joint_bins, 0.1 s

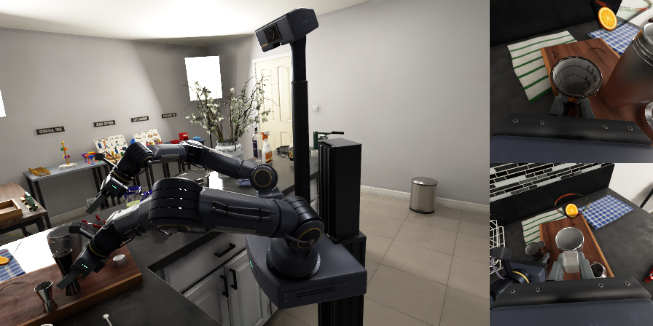R joints 17 63 79 82 73 -66 49, 666 -24 1160, 73 21 -65, 28 -96 0, 25. L joints 12 59 38 84 61 -46 87, 712 115 1007, 79 5 -61, 5 -100 -1, 23. Torso joints 578. Base. Camera 267 813 1466, -12 -96 -25, -99 14 -8

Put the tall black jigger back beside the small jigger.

127 128 128 126 128 128 127 51 129 129 128 128 125 129 130 0 128 128 128 128
